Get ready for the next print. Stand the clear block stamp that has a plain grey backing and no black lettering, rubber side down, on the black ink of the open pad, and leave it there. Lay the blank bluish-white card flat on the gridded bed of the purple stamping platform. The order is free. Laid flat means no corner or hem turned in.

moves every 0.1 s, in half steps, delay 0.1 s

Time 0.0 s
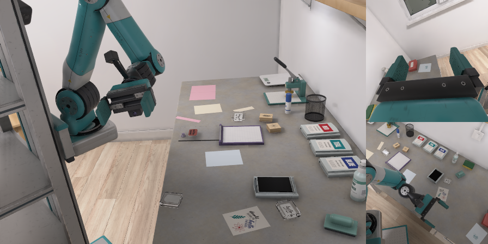C527 R460575411492507401402516509094e441517487

hold
R501512506504500500500
R506530517510500501500
R511554533516502502500
R515574546518506504500
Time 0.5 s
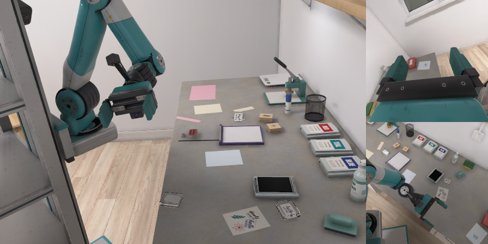C527 R461579413491512401402515510094e442517487

R517586552518508504500
R518592554520508504500
R516592556522504504500
R518594556522502504500
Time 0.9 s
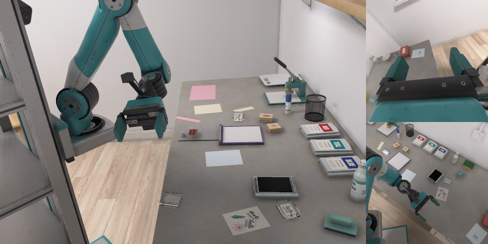C527 R465597424486525404402511517094e453523491

R518592556520500502500
R520594558520498502500
R518594558520496500500
R518594556522496500500
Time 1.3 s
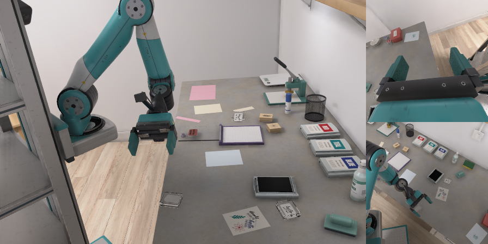C527 R469616436486537408402506517094e464531498

R518594556522498502500
R518594556524500502500
R518594556522500502500
R517592552520500502500
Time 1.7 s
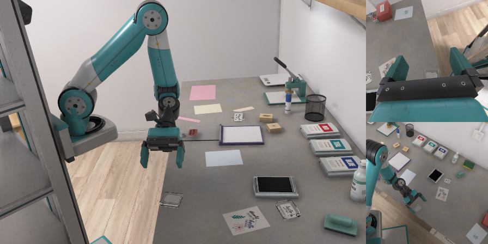C527 R473636448487551415401503517094e472540505

R514584542514500503500
R507568527508500501500
R503542512
R500518504
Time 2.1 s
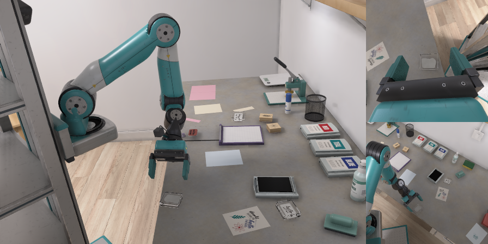C527 R475652455486557419401500517094e480551510

hold
hold
R502502498500500500493
R501514492
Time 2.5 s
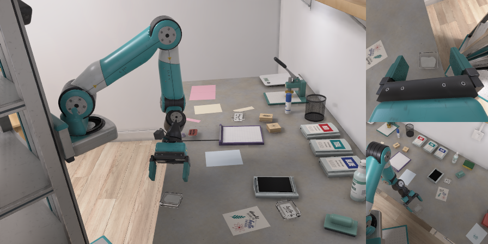C527 R475653456486557419401500517090e481554511

R502530484500498500500
R500542480500496500500
R500546480500494500500
R500544484
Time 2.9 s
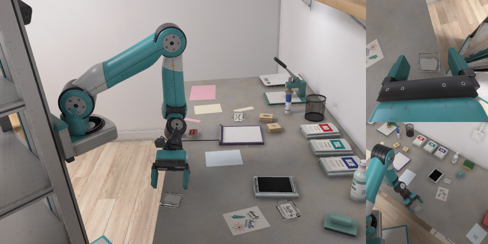C527 R475660452488557419401500515087e484559509

R501538492
R500530498
R500526500
R500516500
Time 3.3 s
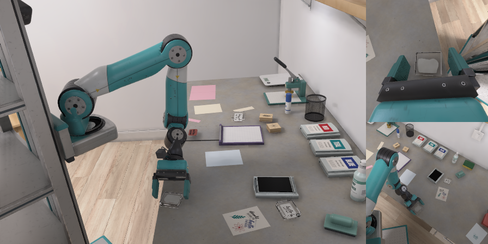C527 R475667451489557419401500514087e488568508

hold
R500500500
R500500500500500500465
hold
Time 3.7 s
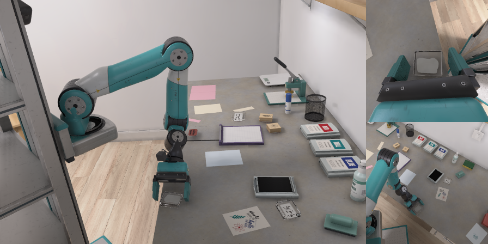C527 R475669451489557419401500514086e489570508

hold
hold
R500496500
R502484500
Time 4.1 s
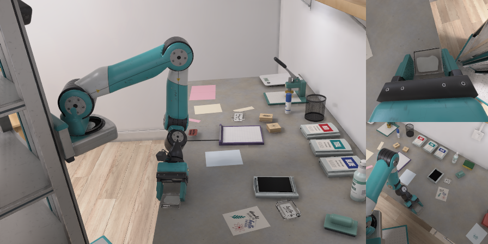C527 R475669451489557419401500514061e489570508

R504468500
R506458501
R508458501
R506472501
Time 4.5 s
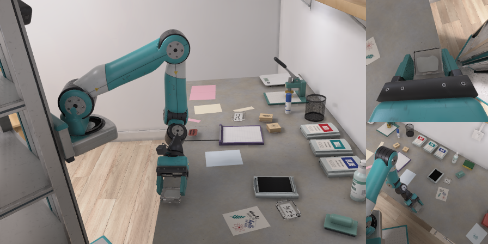C527 R476662451489557419401500514061e486564507

hold
hold
hold
R518488502
R540480504500498500500
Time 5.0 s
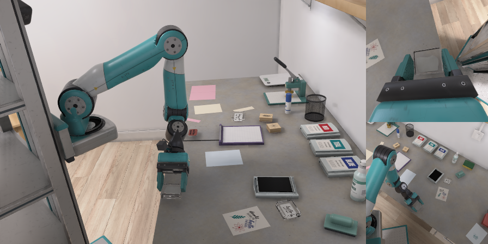C527 R477660451489557419401500514061e485561507

R570482507500492500500
R593490510500486500500
R607496511500484500500
R611498512500484500500
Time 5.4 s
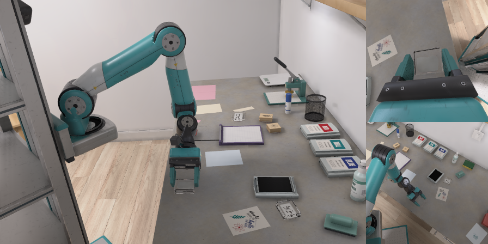C527 R490657452493557418400500509061e484558507

R611500512500484500500
R609500511500484498500
R612500510500484498500
R614500510500484500500
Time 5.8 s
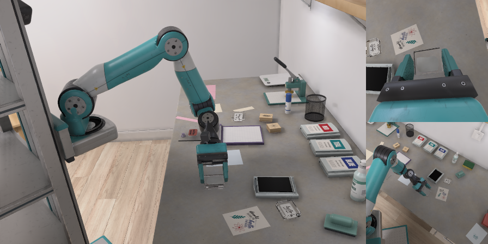C527 R513656455501558418400500498061e486562508

R611500512500484500500
R611500512498484498500
R609502511498482498500
R605506511500482500500
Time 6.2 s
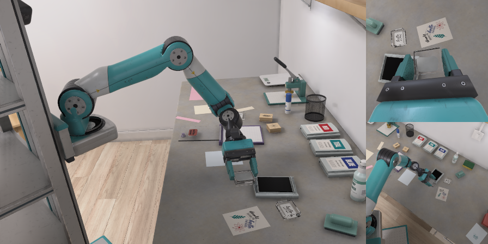C527 R533656456509558419401499489061e489571508

R590508509500486500500
R572512507500492498500
R546522505
R526530503
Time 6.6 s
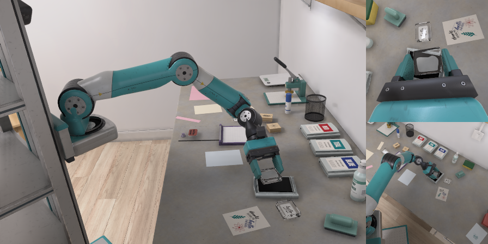C527 R554658459517557420402500479061e492584508

R512530501
R504524500
R500514500
hold
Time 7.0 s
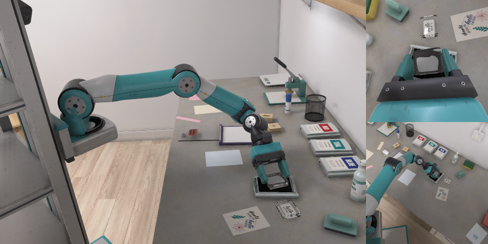C527 R558663459518557420402500478061e493593508

hold
R500502500500500502527
hold
hold
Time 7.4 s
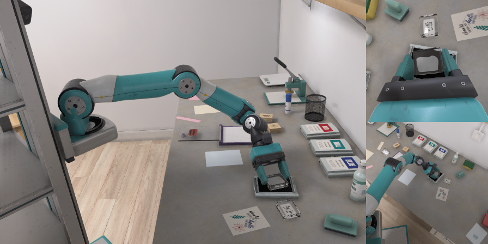C527 R558664459518557420402500478070e493594508

hold
R498488502
R496466504
R486452517
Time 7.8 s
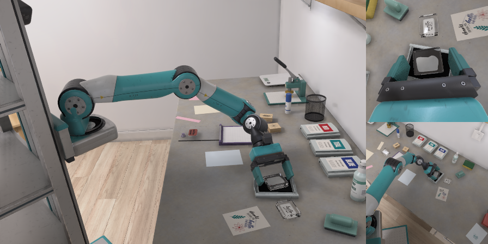C527 R558664459518557420402499478088e493594508

R472450533
R465462545500492500506
R472478541500482500500
R476492536500472500500
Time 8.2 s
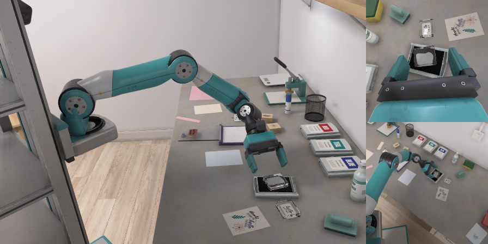C527 R554655464518557420403500477088e490580512

R478496534500468500500
R474496537500466500500
R472500541500464500500
R471500545500464500500
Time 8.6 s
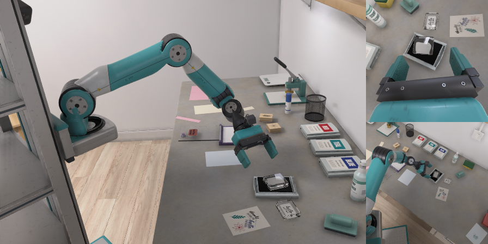C527 R548653472537557426411500455094e486567515

R469500547500464500500
R467500549500464500500
R467500549500466500500
R467500551500464500500
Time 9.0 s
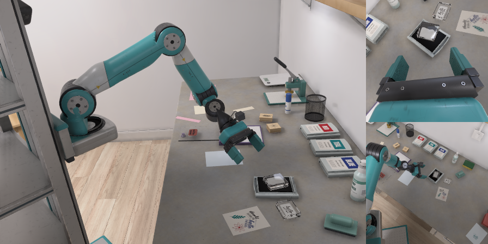C527 R542653482555557438425500434094e482560519

R467500549500464500500
R465500549500464500500
R467502551500466500500
R467500549500466500500
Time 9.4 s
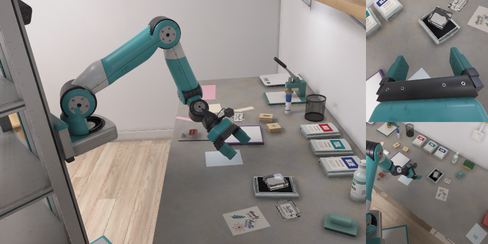C527 R535653493569556454445500417094e478555522

R469502547500464500500
R471502543500464500500
R474502541500464500500
R474502539500466500500
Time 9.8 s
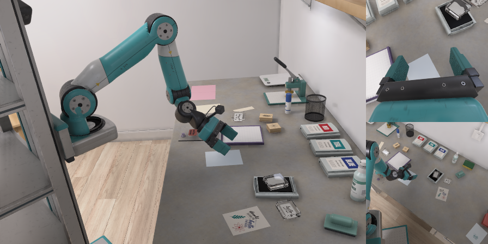C527 R528653502578556473467500406094e476553525

R474506537500472500500
R472514537500480500500
R475526532
R481526524
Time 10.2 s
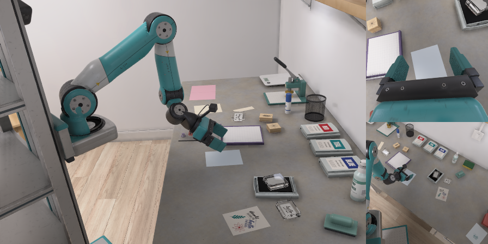C527 R524654510582556488485500401094e475553527

R491516511
hold
R500500500
hold
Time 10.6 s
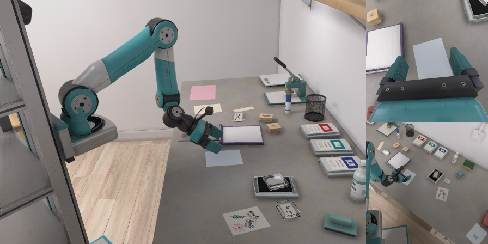C527 R520658513582556489488500401094e475558532

R506510501
R516528500
R522544500
R520546500
R514542501
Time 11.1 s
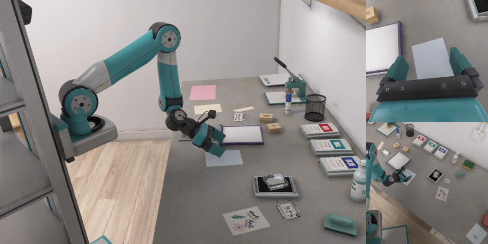C527 R523663514582556489488500401094e478563532

R506536501
R502528500
R498516500
R498514500502502500500
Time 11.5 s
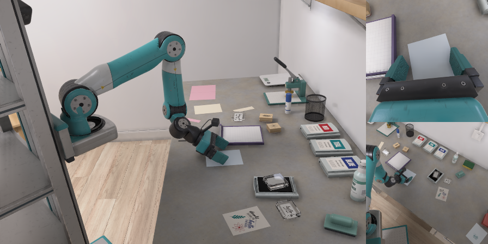C527 R525670514582556489488499401094e481570533

hold
R498514500502502502486
hold
hold
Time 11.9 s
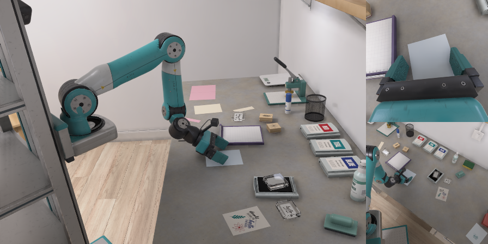C527 R525670514583555489487499401091e481571534

R498514496502500504497
R499510494510500503500
R497504492520502500503
R497498492530502499500
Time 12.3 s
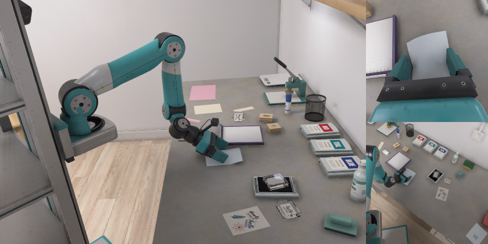C527 R525670514583555490488500401079e481571533

R497494492536500500500
R497494492532500499497
hold
hold
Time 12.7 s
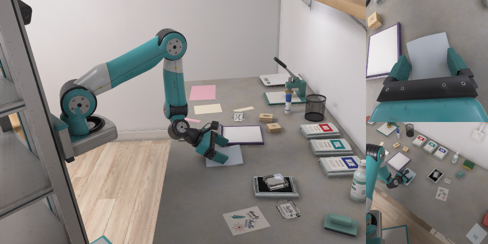C527 R525667512584554500487520403081e483566524

hold
hold
hold
R522506500504512500500
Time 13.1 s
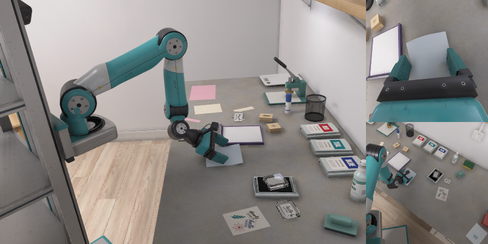C527 R525667512584554501488522403081e483565522

R546506501504526500500
R562504502504536500503
R566504505504536500500
R560504520504528500497
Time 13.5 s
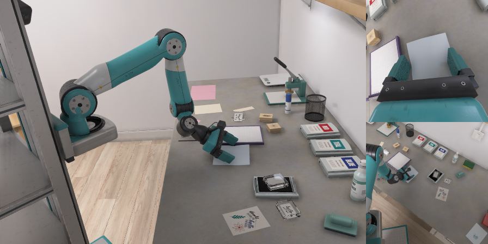C527 R534667512583554486470522407084e482567527

R548504539504518500500
R536504558502510500500
R529504569
R519504564
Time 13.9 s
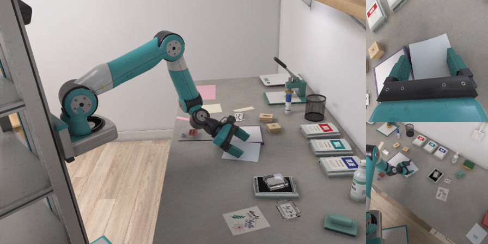C527 R544667521581554477460522411082e480569533

R515504552502500500512
R510502535
R508500521498500502500
R503492508489500507500
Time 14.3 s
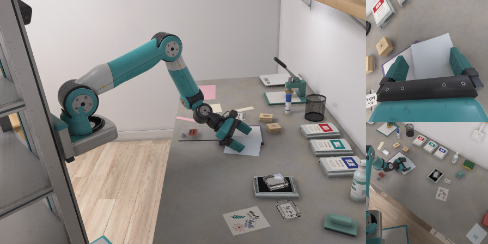C527 R546667529581554476459522411094e478571539

R500482504481498510500
R498472502475500511500
R493474505475500511481
R480478518483500506500
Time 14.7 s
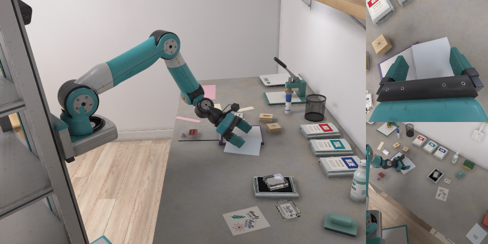C527 R547664530577556470459508409094e476570541

R469488529494500501468
R462492538
R462494538500500500487
R466496537
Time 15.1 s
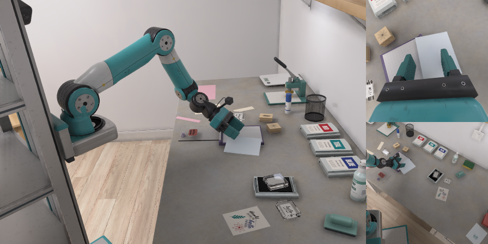C527 R540661537576556466459500409047e471568547

R471498531
R482498520
R493498507
hold
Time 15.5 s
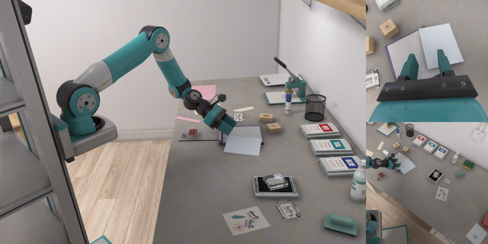C527 R535660542576556466459500409045e467567551

hold
R503514492500500500463
R503526488
R503530488
